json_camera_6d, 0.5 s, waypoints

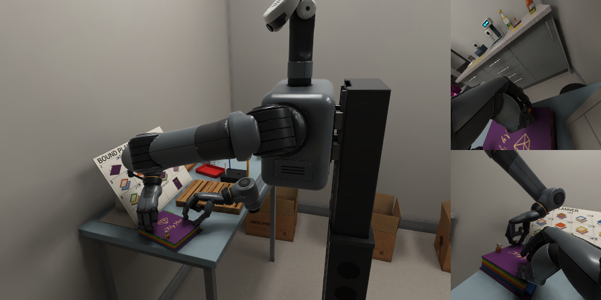R -119 240 1031, -56 83 -6, -82 -55 13, 19, tips 17 30 123, 25 65 125, 6 65 125, -13 40 66. L -264 259 1019, 5 93 36, 3 -36 93, 8, tips 17 -33 123, 25 -62 125, 6 -53 123, -13 -41 58. Base. Camera 639, -5 -93 -35
{"right": {"position": [-0.119, 0.240, 1.031], "rotation": [-0.081, -0.121, -0.989, -0.824, -0.550, 0.134], "gripper": 0.019, "thumb": [0.017, 0.030, 0.123], "index": [0.025, 0.065, 0.125], "middle": [0.006, 0.065, 0.125], "ring": [-0.013, 0.040, 0.066]}, "left": {"position": [-0.264, 0.259, 1.019], "rotation": [-0.998, 0.039, 0.048, 0.030, -0.358, 0.933], "gripper": 0.008, "thumb": [0.017, -0.033, 0.123], "index": [0.025, -0.062, 0.125], "middle": [0.006, -0.053, 0.123], "ring": [-0.013, -0.041, 0.058]}, "base": [0.000, 0.000, 0.000]}

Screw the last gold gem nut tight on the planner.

{"right": {"position": [-0.120, 0.248, 1.037], "rotation": [-0.085, -0.110, -0.990, -0.828, -0.545, 0.131], "gripper": 0.035, "thumb": [0.008, 0.013, 0.124], "index": [0.025, 0.065, 0.125], "middle": [0.006, 0.065, 0.125], "ring": [-0.013, 0.040, 0.067]}, "left": {"position": [-0.268, 0.260, 1.020], "rotation": [-0.998, 0.041, 0.041, 0.023, -0.358, 0.933], "gripper": 0.022, "thumb": [0.017, -0.028, 0.123], "index": [0.025, -0.065, 0.124], "middle": [0.006, -0.069, 0.124], "ring": [-0.013, -0.040, 0.065]}, "base": [0.000, 0.000, 0.000]}
